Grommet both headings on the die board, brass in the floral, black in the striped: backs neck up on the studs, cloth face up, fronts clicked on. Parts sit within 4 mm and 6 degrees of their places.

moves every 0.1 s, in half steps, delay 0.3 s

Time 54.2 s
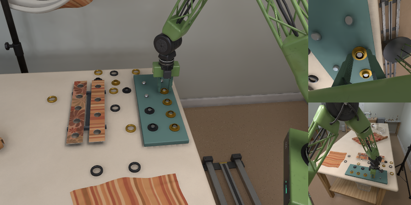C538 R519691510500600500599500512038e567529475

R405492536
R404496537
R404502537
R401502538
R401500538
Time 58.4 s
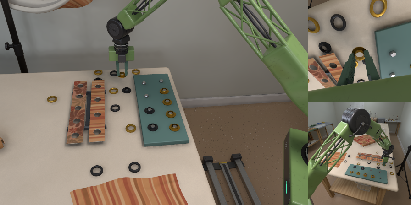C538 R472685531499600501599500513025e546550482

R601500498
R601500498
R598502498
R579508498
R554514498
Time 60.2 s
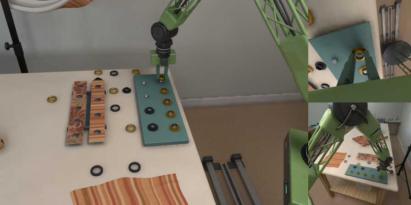C538 R516688530500600500599500513025e570532485

R500514500
R501512498
hold
R500502500
hold
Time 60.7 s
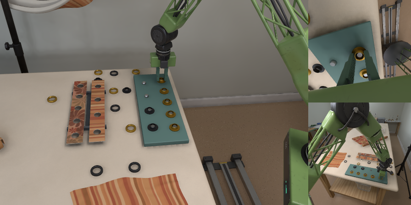C538 R516691530500600500599500512025e568534487

hold
R500502500500500500513
R500500500
hold
hold
hold
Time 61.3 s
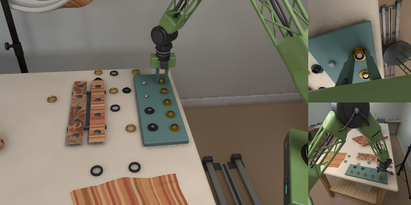C538 R516692529500600500599500513034e568535487

R500496500
R497486500
R489472501
R466468503
R431474505
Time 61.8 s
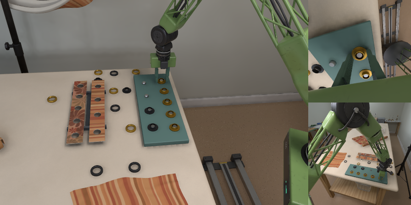C538 R516691529500600500599500513038e568534487

R404486506
R392494504
R391498506
R391502506
R391502509
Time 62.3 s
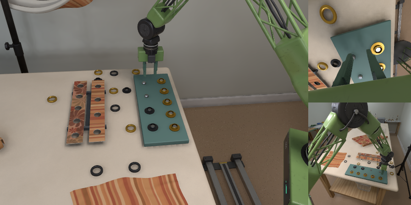C538 R499685531501600500599499512038e564536484

R393500507
R393502507
R391502506
R393504507
R396508507
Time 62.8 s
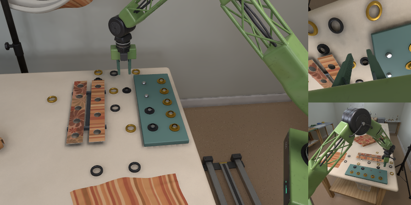C538 R469685533501600500599499512038e548549483

R414516507
R444524505
R472522503
R490518500
R498512499
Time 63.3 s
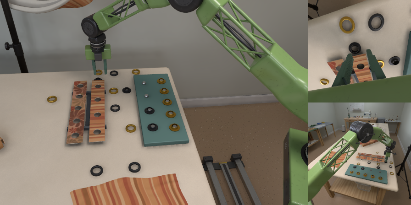C538 R443687534501600500599499513038e532568484

R500504500
R500502500
hold
hold
hold
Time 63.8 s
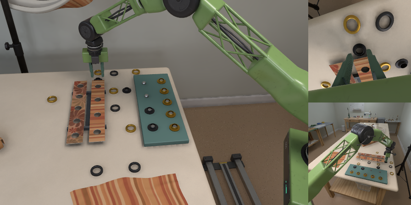C538 R440691534500600500599500513038e529573484

R500510500
R499518502
R499522502
R502520501
R500516500
R500512500
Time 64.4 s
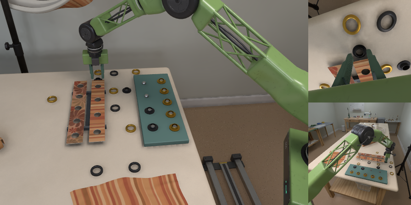C538 R440694535500600500599500513038e528574485

R500506500
hold
hold
R500500500500500500480
hold
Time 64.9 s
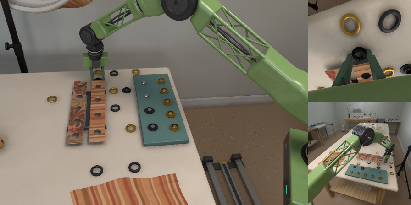C538 R440697535500600500599500513038e527576485

hold
hold
hold
R500500500500500500491
hold
R499500502
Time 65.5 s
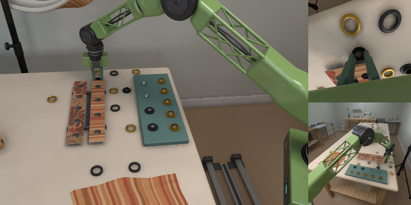C538 R440697535500600500599500513025e527576486

R499498504
R501498506
R501496506
R500482503
R504464501
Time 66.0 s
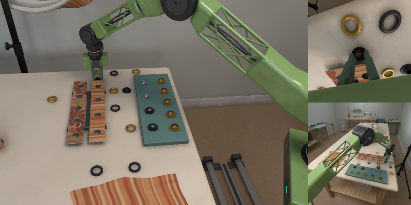C538 R440697535500600500599500513025e527576486

R528448495
R554444488
R581458484
R596482481
R602496481
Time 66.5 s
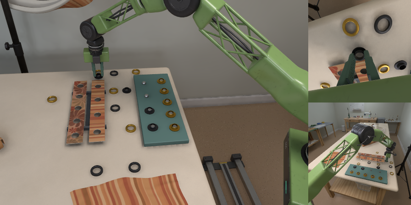C538 R443690535500600500599500513025e531571485

R600496479
R600498479
R602500478
R600502479
R592504480
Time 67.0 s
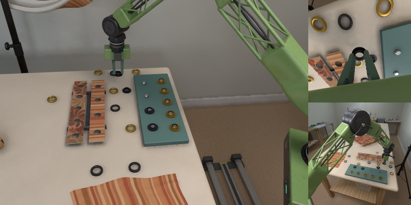C538 R468684530500600500599500512025e546550482

R568510486
R543514492
R521516497
R506512499
R500508500
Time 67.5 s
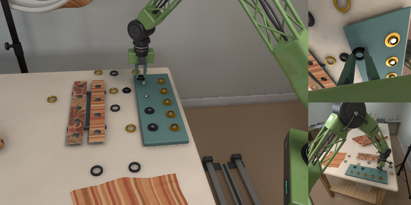C538 R493685525500600500599500513025e559538480

hold
hold
hold
hold
R499506502
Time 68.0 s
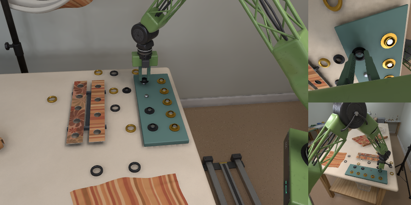C538 R496688524500600500599500513025e559538481

R497510500
R498514499
R500514500
R502514501
R500512500
hold
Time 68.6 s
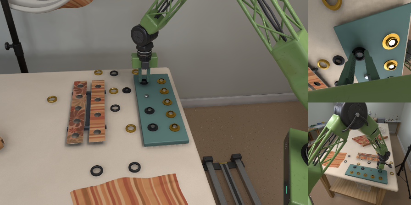C538 R496690524500600500599500513025e558539481

hold
R500502500500500500513
R500500500
R500498500
R498492499
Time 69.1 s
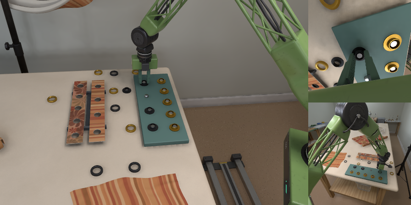C538 R496692525500600500599500513025e557540482

R496482499
R490472497
R466470485
R439476473
R425494469
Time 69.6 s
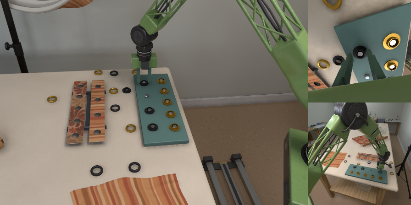C538 R495689524500600500599500513038e557539481

R426508470
R447520479
R472524487
R490518497
R496514499
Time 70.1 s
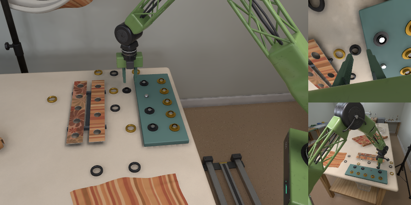C538 R478687517501600500599499513038e551542476

R500510500
hold
hold
R500500500
hold
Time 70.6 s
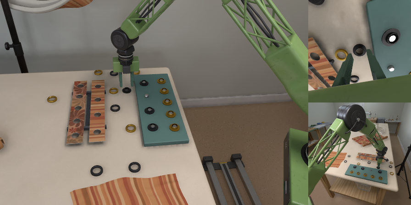C538 R476691516500600500599500513038e547546476

hold
R500510500
R500518500
R498522499
R500520500
R499516502
R499512502
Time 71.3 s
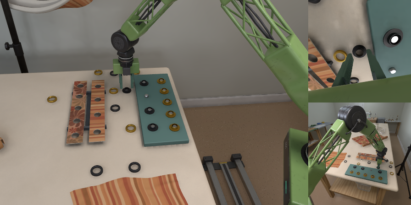C538 R476694516500600500599500513038e546547476

hold
R501502498
hold
hold
R500500500500500500480
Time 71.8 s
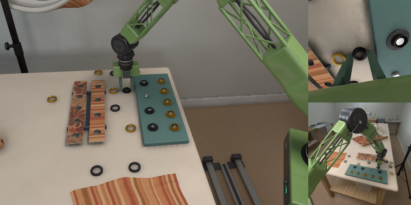C538 R476697516500600500599500513038e544549477

hold
hold
hold
hold
hold
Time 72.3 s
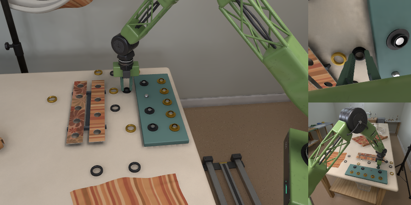C538 R476697516500600500599500513026e544549477

R500498500
R500484500
R501468498
R515450489
R532442477
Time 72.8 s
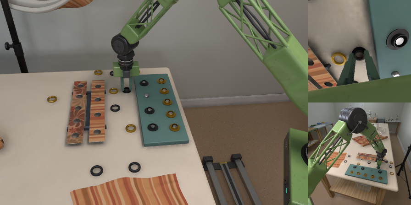C538 R476696516500600500599500513025e544549477

R556454461
R569478451
R572496448
R569504451500498500500
R552510462
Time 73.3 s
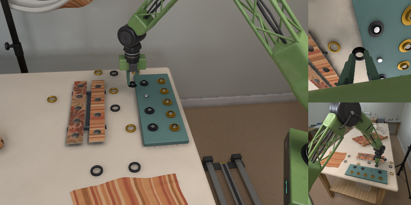C538 R485684510500600500599500513025e553538472

R532512477
R513516490
R504514498
hold
R500504500
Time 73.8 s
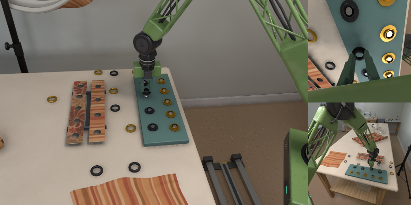C538 R499686500500600500599500514025e560530466

hold
hold
hold
R499504502
R499510502
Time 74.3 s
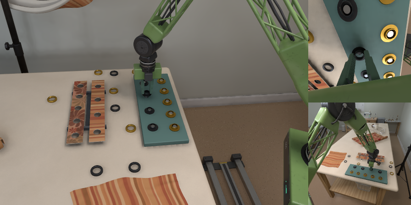C538 R499688499500600500599500513025e559531467

R499512502
R500512500
R500514500
R500512500
R500506500
hold
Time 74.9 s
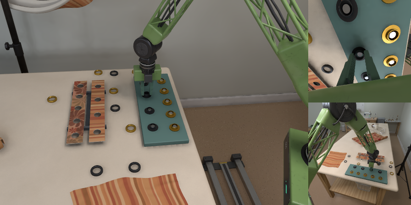C538 R499690500500600500599500513025e557532467

hold
R500502500500500500540
R500500500500500500540
R500496500500500500539
R500490500
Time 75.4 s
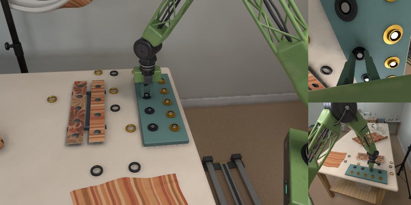C538 R499692500500600500599500513025e556533468

R496478499
R485466496
R457466486
R425474477
R405486471
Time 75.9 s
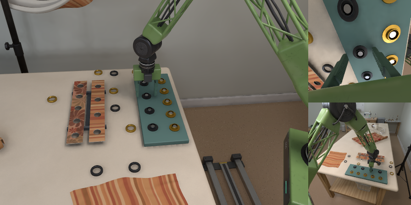C538 R498688500500600500599500513068e558532467

R402494468
R400500467
R399502468
R399500468
R399500468
